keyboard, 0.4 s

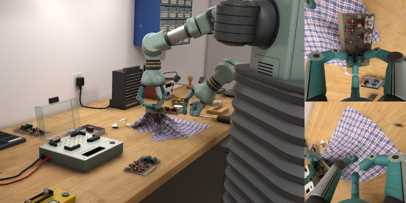R 151 390 1465, -59 77 25, 74 64 -21, 10, tips 0 0 146, 16 9 109, -16 10 108. L 21 363 1398, 5 100 -8, 36 -10 -93, 34, tips 0 31 133, 24 -14 131, -14 -8 132. Camera 1215, 1 23 97, 100 -4 0

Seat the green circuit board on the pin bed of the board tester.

R> a6 f32 w2 k2 e1 j2 L> x15
